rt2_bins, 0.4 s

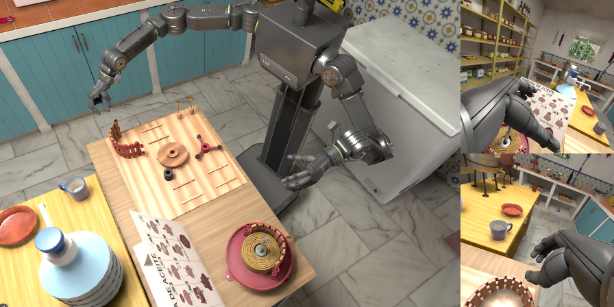R 709 -361 1034, 12 36 -93, 93 -37 -3, 22, tips 13 22 104, 20 57 105, 5 56 105, -8 34 56, -18 33 50. L 486 344 1217, 49 -73 -49, -86 -49 -12, 81, tips 13 10 103, 18 -89 104, 3 -89 105, -11 -90 102, -24 -88 86. Base. Camera 974 553 1960, -44 -39 -81, -73 68 6

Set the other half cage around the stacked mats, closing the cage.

0 130 125 127 129 128 127 186 128 128 128 128 128 128 128 128 128 128 128 128 128 128 128 128 128 128 128 128 128 0 128 128 128 128 128 128 128 128 128 128 128 128 128 128 128 128 128 128
